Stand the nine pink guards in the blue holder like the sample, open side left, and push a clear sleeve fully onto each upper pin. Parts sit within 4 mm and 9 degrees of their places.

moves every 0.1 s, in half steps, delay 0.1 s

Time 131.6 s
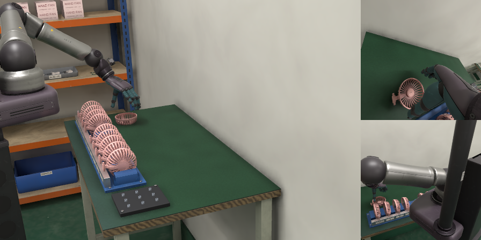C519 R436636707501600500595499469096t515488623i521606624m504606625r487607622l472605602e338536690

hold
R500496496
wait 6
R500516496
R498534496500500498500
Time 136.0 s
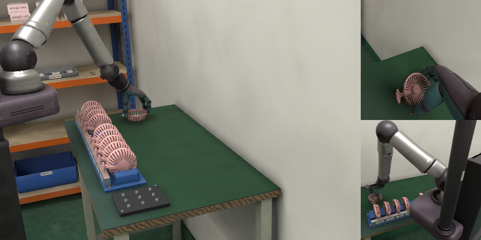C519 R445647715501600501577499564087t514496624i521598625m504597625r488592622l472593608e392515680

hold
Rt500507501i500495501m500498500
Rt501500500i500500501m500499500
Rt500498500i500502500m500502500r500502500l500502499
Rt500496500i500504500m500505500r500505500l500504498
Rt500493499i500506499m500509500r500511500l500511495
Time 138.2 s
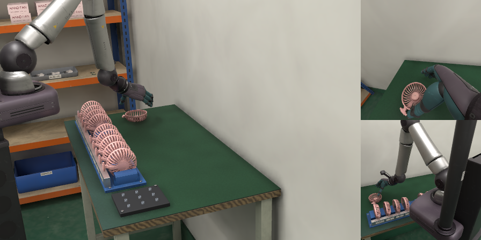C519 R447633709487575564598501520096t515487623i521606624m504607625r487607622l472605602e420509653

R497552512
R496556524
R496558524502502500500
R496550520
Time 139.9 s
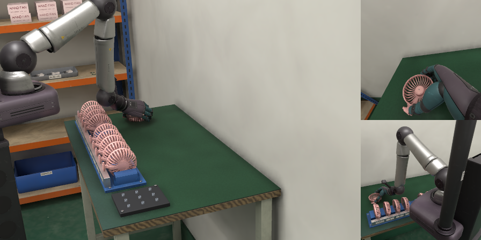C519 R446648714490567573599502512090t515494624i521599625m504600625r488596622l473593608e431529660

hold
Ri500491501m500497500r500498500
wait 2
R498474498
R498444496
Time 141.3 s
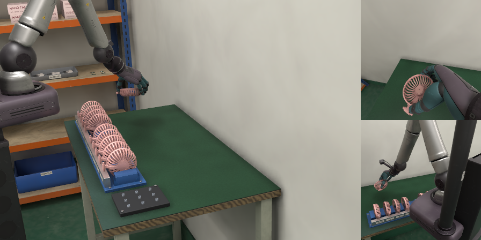C519 R444615699482588545597510521087t515496625i521599625m504598625r488593622l473592608e405491641

R470448398420476498500e359458501
R465462394416474495500e376476515
R462480381410474491500
R457500375407472484500t502513502
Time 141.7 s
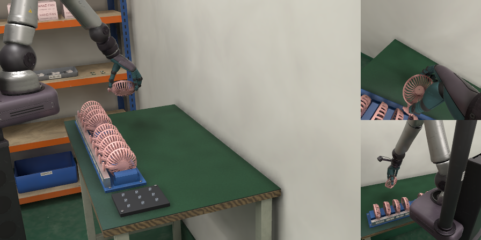C519 R438608682480598501594519528087t515496625i521599625m504598625r488593622l473592608e382482639

R451526372408472480500
R444552378414472479500
R441578389426476480500
R439596407442480482500
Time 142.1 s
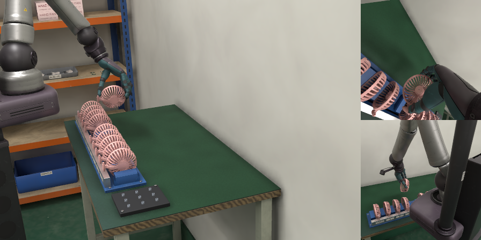C519 R430613660492588453592525531087t516496625i521599625m504598625r488593622l473592608e368484648

R447594430461488486500t499513501i500490502
R459582453479492492500
R475554473
R488528485496498500500
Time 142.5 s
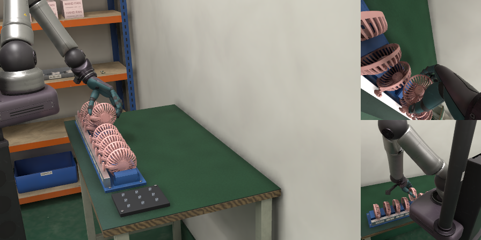C519 R423627649502576434591525532087t515497625i521599625m504598625r488593622l473592608e355500671

R495510493
hold
hold
hold
hold
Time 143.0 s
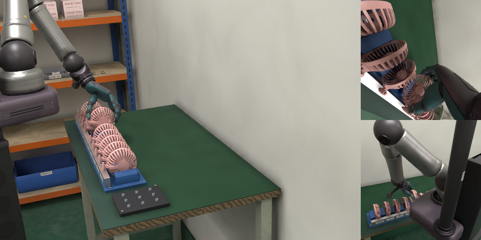C519 R422629648503575434591525532087t515497625i521599625m504598625r488593622l473593608e353505675

hold
R500500500
hold
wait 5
R498516496498502498500
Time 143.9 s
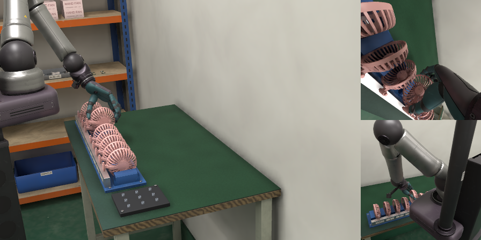C519 R422629648503575434591525532087t515497625i521599625m504598625r488593622l473593608e353505675

R496532496496504496500
R496546496
R496548496496504498500t501512502m500496501
R498542496
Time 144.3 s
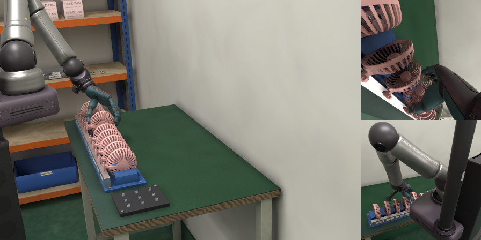C519 R421634648503573432592524530087t515497625i521599625m504598625r488593622l473593608e351510679

R500532496
R500518496
hold
hold
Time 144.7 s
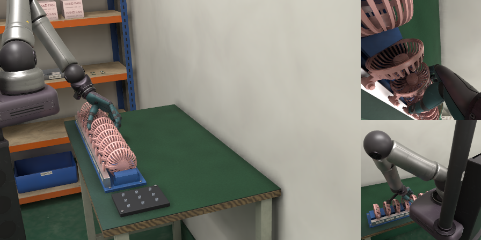C519 R421639648502573432593524529087t515496625i522599625m504598626r488592622l473593608e351517684

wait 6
Rt500506501i499495501m500498500l500501500
Rt499500500i499500500m500499500l500501500
Rt500498500i500502500m500502500r500502500l500502499
Rt500496500i500504500m500505500r500505500l500503499
Rt500494499i500504500m500508500r500510500l500508496
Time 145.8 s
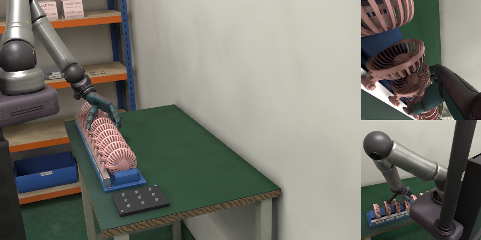C519 R421639648502573432592524529090t515494624i521600625m504598626r488593622l473593608e351518684

Ri500505499r500509500
Rr500508500l499508496
Rr500506500l499507497
Rl498506497
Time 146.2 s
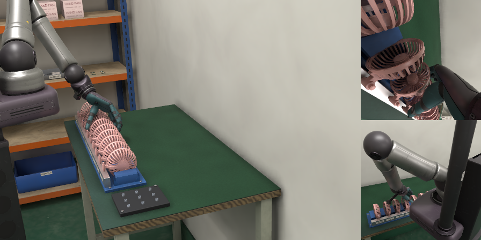C519 R421639648502573432593524529096t515489623i521606624m504606626r488603622l474598605e351518684

hold
hold
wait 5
R500484496
R500464496
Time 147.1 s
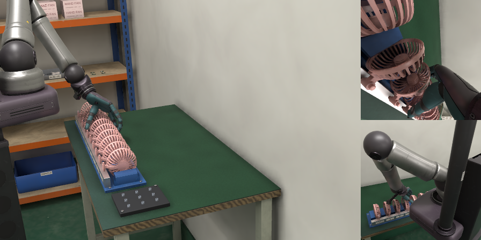C519 R421639648502573432593524529096t515488623i521606624m504606626r488607622l472604602e351518684

R500432498
R500408498e515392415
R498402498e516390401
R500412496e514406407
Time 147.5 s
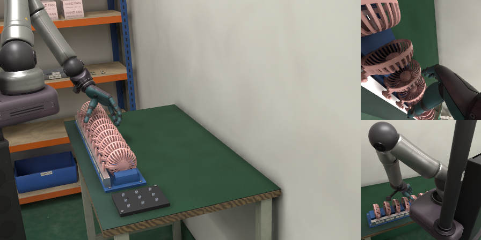C519 R421631648502573432593524529096t515488623i521606624m504606626r488607622l472604602e352508677

R500442496e507440434
Re504470466
hold
R500496498
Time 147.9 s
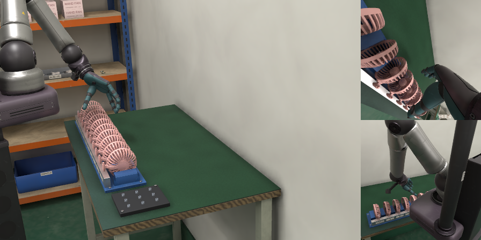C519 R421620648502573432593524529096t515488623i521606624m504606626r488607622l472604602e354496665

hold
hold
Ri499500500m500499500
Ri498500500m500482499r500493501l500499501
Ri496500500m501455486r500463496l502480507
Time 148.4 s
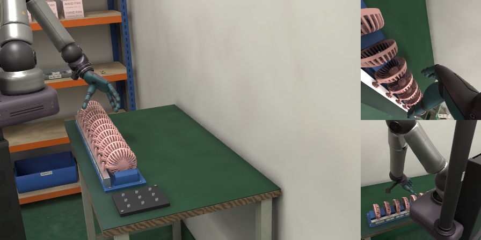C519 R421619648502573432593524529096t515488623i521606624m504605626r488607622l472604602e354495665

Ri495499500m502442461r502437471l506448498
Rm502458453r502444451l508437471
Rm502481463r503470453l505457454
Ri499500500
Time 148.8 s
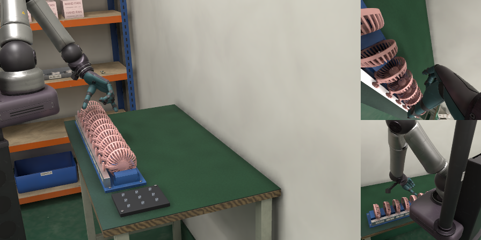C519 R421619648502573432593524529072t515488623i516605624m506545584r490542586l478543591e354495665

Rl500500481
Rm500500498r500500498
Rr500500495l500500496 B497498500
B488494500
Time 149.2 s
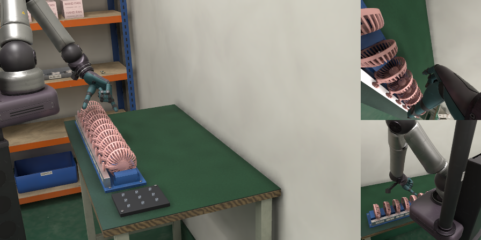C519 R421619648502573432593524529071t515488623i515605624m506543575r490540570l479539561e354495665

Rr500501497 B475489500
Rr500500499 B462483500
B452478500
B447476500
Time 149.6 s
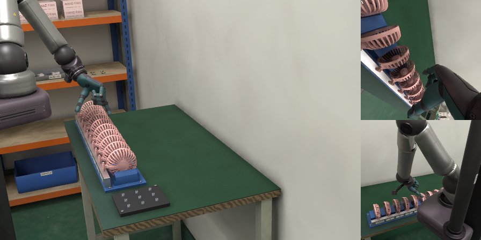C519 R415619636502573432593524529072t515488623i515605624m506544574r490540566l478539560e349495655

R500500498 B445475500
B446475500
B451477500
B459481500
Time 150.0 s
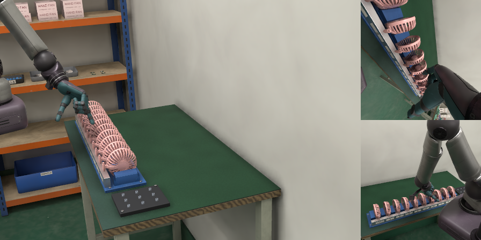C519 R404619612502573432593524529072t515488623i515605624m506544574r490540566l478539559e338495632

B469486500
B482492500
hold
hold
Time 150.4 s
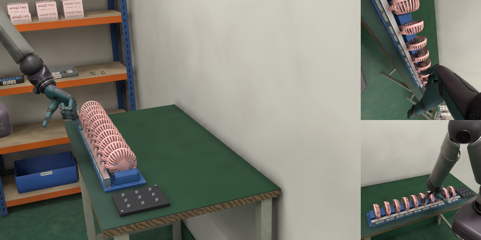C519 R398619601502573432593524529072t515488623i515605624m506544574r490540566l478539559e331495618

hold
hold
hold
hold
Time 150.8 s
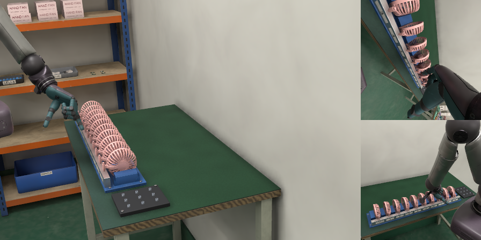C519 R399619602502573432593524529072t515488623i515605624m506544574r490540566l478539559e331495619

hold
hold
R500508498e500508500
R500522498e500522500
R500542498e500542504
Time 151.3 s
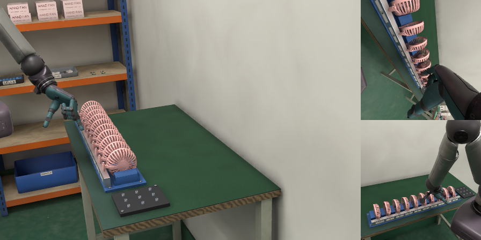C519 R399620602502573432593524529072t515488623i515605624m506544574r490540566l478539559e331495619

R500556498e499556508
R500562498e499564510
R500560498e500560504
R500546498e501548490
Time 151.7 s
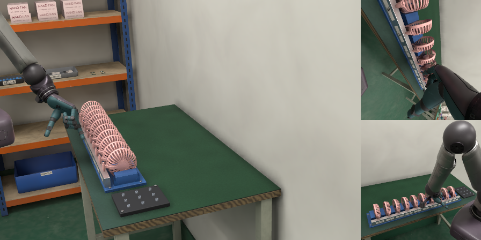C519 R399629602502573432593524529072t515488623i515605624m506544574r490540566l478539559e331503620

R500528496e501530486
hold
hold
hold
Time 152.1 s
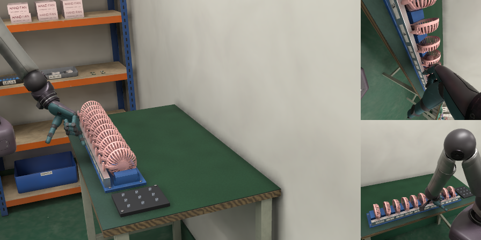C519 R399633602502573432593524529072t515488623i515605624m506544574r490540566l478539559e331509618

hold
R509484487504504500500t500515501i500489501
R523466470510510499500t500516500
R548452441518522500500t500514499i500487501
R572450411526532499500t500509493i500487489
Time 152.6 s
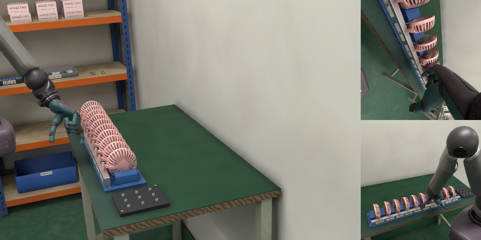C519 R401630599500575434593523527052t515502624i515595625m506544574r490540566l478539559e332508616

R588456392533538495500t501511486i500486485
R593464381537542494500t501510485i501489484
R595474377537542490500t501511488i501491491
R595482377537544488500t501512494i502490496
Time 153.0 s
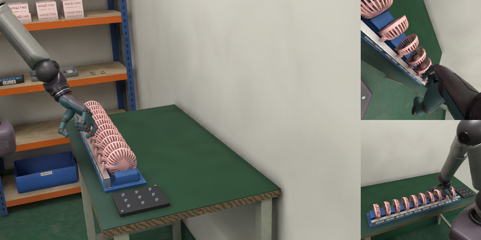C519 R414624584489586450598519510032t516515610i516578610m506544574r490540566l478539559e343500606

R593490379534542485500i501490499
R590496385532540485500t501510500i502488500
R584504388530538483500i500495500
R582512390530538483500t500505500i500495500
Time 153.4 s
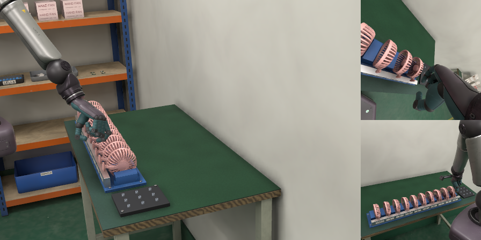C519 R429623566486594470599512490013t517527607i518565608m506544574r490540566l478539559e358498598

R582524390528538481500t500504500
R582536388528540479500t499495499i500496499r500500499
R580556392526540479500t500498500i500498500r500501500
R573572399524536478500t500498499e644574473
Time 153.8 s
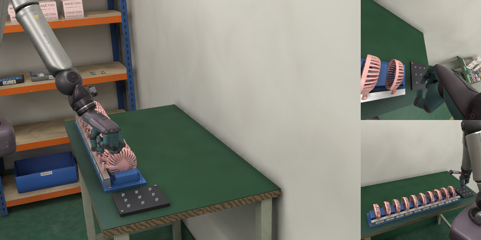C519 R443627550491599488596505471009t517529606i518562608m506544574r490540566l478539559e377500589

R556582421518528482500t501504499i501497499m500500499r500500499l501500499e633586494
R536584445511520487500t500501500i500499500m500500501r500499500l501500500e614588510
R519570470t500503500i500497499m500500499r500500499l500500499e583576517
R508554485t500502501i499502501m500500501r500500501l500500501e556560520
